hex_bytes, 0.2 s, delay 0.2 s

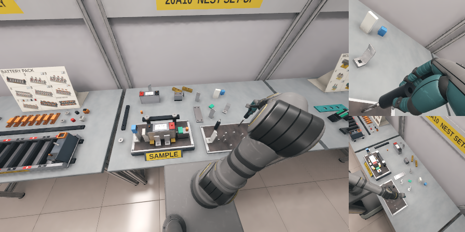R 436 517 424, 1 100 3, 41 -3 91, 16, tips 13 26 105, 18 56 106, 4 54 107. Base. Head -6 53. Camera 690, 0 80 61, 100 0 0

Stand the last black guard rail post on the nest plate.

7FC7FD827800800800FB5800800800800800800800800800800800800800800
